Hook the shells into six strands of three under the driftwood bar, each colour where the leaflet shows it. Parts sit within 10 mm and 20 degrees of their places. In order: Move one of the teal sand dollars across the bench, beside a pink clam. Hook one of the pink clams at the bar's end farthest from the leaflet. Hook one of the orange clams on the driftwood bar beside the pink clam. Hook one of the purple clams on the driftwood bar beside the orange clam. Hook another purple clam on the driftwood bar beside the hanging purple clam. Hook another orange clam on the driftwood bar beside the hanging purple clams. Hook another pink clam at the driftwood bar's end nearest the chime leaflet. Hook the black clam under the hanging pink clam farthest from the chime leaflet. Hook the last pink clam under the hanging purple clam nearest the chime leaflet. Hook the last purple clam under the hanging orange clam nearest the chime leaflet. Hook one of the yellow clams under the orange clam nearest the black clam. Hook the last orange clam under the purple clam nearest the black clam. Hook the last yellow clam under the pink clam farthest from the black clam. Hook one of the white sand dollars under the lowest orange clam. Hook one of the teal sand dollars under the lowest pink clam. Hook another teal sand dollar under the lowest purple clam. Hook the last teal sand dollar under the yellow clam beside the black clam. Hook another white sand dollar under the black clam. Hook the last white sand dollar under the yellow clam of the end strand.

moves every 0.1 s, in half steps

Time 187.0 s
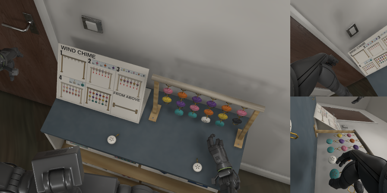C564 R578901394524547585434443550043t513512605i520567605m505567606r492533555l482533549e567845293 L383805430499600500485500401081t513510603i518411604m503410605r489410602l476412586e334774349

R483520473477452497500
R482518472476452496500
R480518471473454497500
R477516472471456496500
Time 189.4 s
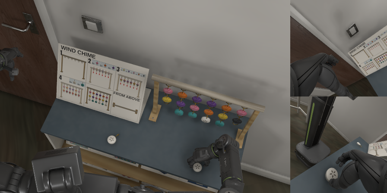C564 R559913371499599487400500503043t513512605i520567605m505567606r492533555l482533550e571839314 L383805430499600500485500401081t513510603i518411604m503410605r489410602l476412586e334774348

hold
hold
R498510499t500496500i499503500m500503500e499500506
R498522499500498500500e497508512
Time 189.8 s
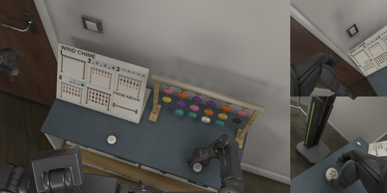C564 R559914371499599487400500503046t513510605i520569605m506569606r492533555l482533550e571839314 L383805430499600500485500401081t513510603i518411604m503410605r489410602l476412586e334774348

R498534499e495510515
R498538499498498499500i500501500
R499528497
R499516497
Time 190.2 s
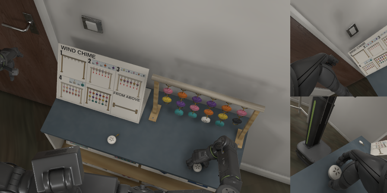C564 R559919371499599486400500502050t513508605i520570605m506570606r492533555l482533550e570841316 L383805430499600500485500401081t513510603i518411604m503410605r489410602l476412586e334774348

hold
hold
hold
R498504499t500503500i500497500m500497500
R498506499502502501500t500508500i500492500m500491500
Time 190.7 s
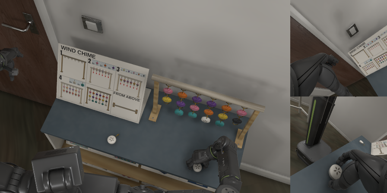C564 R559920371500599486400500502047t513509605i520569605m506569606r492533555l482533550e569842317 L383805430500600500485500401081t513510603i518411604m503410605r489410602l476412586e334774348

R498506499t500512500i500488500m500487500
Rt500511500i500488500m500489500
Rt500503500i500498500m500499500
Rt500505498i500499499m499497498
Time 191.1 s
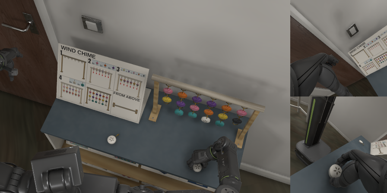C564 R558920371499599487400499503035t513514605i520562606m506562606r492533555l482533550e569842317 L383805430500600500485500401081t513510603i518411604m503410605r489410602l476412586e334774349

Rt501512498i499497499m499495498r500501498l500500498
R501500498t501516496i499493498m499492497r500500497
R499488497t501515497m500492498l501500498
R501474498501500498500t501515497i499492499m500491498r500500498l501501498
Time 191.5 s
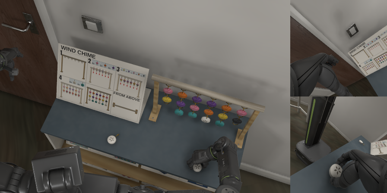C564 R558920371499599486400500503033t513516604i520562605m505562605r492533553l482533548e569842317 L383805430499600500485500401081t513510603i518411604m503410605r489410602l476412586e334774349

R505466504511502496500i499492499r500500498
R513466510522504494500r500500498l500500498
R523476521533506495500
R535486531540508494500r500500498l500500498
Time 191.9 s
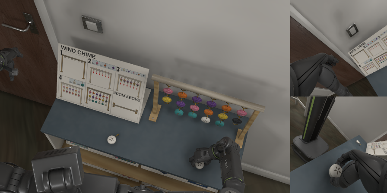C564 R560915373502600496400502504033t513516604i520561605m505562605r492533551l482533546e571837313 L383805430499600500485500401081t513510603i518411604m503410605r489410602l476412586e334774348

R543496536545508492500
R547500538548508491500
R550502535548508491500t500515497r500501498l500501499
R550504535548508491500
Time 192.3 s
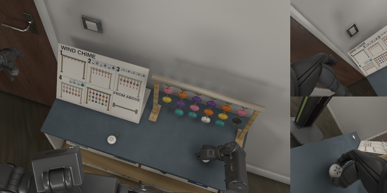C564 R569915381506597525401504510033t513516604i520561605m505562605r492534548l482534544e572834310 L383805430499600500485500401081t513510603i518411604m503410605r489410602l476412586e334774349

R553502534548508491500
R554500530548508491500
R555492529549510489500
R554486526549510489500
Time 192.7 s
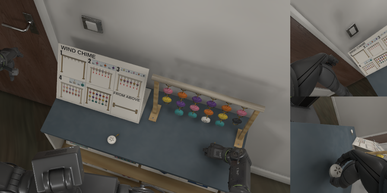C564 R578915388513586549401505516033t513516604i520561605m505562605r492534548l482534544e572834308 L383805430499600500485500401081t513510603i518411604m503410605r489410602l476412586e334774348

R550476524548510491500
R547468523548508491500
R542462523548508491500
R538458523549508489500
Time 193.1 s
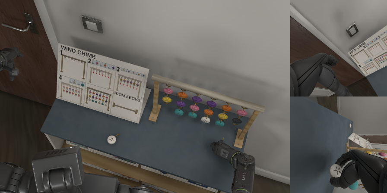C564 R586909393519569570403504522033t513516604i520561605m505562605r492534548l482534544e572834306 L383805430500600500485500401081t513510603i518411604m503410605r489410602l476412586e334774349

R535454524548508491500
R533454523548510491500
R529454524548510491500
R524458524548508491500
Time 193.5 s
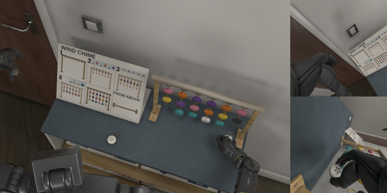C564 R591901398526547584404502528033t513516604i520561605m505562605r492534548l482534544e571835304 L383805430499600500485500401081t513510603i518411604m503410605r489410602l476412586e334774349

R521464522545508492500
R516472518539506491500
R509484510527506494500
R503490503
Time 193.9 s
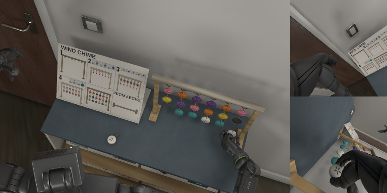C564 R594896401530528591405500531033t513516604i520561605m505562605r492534548l482534544e570840303 L383805430499600500485500401081t513510603i518411604m503410605r489410602l476412586e334774349

hold
hold
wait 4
R496498498
hold
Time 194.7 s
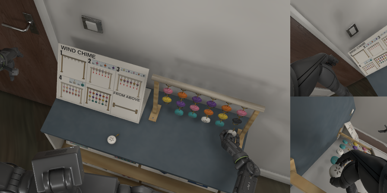C564 R594896401531527591405500532033t513516604i520561605m505562605r492534548l482534544e570841303 L383805430499600500485500401081t513510603i518411604m503410605r489410602l476412586e334774349

hold
hold
R504498511501496498500
R509498524502494496500
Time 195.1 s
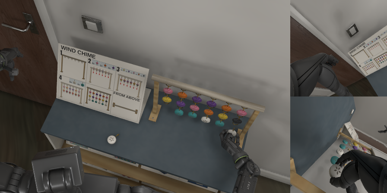C564 R594896402530527592405500531033t513516604i520561605m505562605r492534548l482534544e570841303 L383805430499600500485500401081t513510603i518411604m503410605r489410602l476412586e334774349

R511498529
R508500526
R505502519499500497500
R501504512
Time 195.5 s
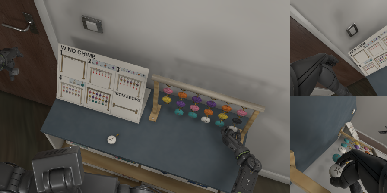C564 R596897406529526592404501529033t513516604i520561605m505562605r492534548l482534544e568845307 L383805430499600500485500401081t513510603i518411604m503410605r489410602l476412586e334774349

R500508509
R502510505
R503512503
R502512501
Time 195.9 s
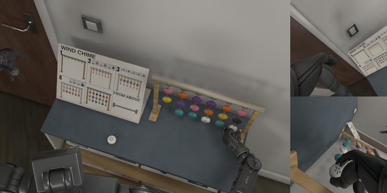C564 R596898407529526592404502529033t513516604i520561605m505562605r492534548l482534544e568848310 L383805430499600500485500401081t513510603i518411604m503410605r489410602l476412586e334774348

R501508498
hold
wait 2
Rt500511498i499494499m500494498r500501500l500501499
R498500499t500504500i500498500m500498500l500500499
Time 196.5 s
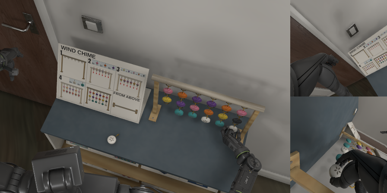C564 R597899407529526592404502530033t513516604i520561605m505562605r492534548l482535543e567849310 L383805430499600500485500401081t513510603i518411604m503410605r489410602l476412586e334774348

Rt500499500i500501500m500501500r500499500l500500501
Rt500499500i500501500r500499500l500499501
R499498497t500499500i500502500m500502500
R498498495t500498500i500503500m500503500
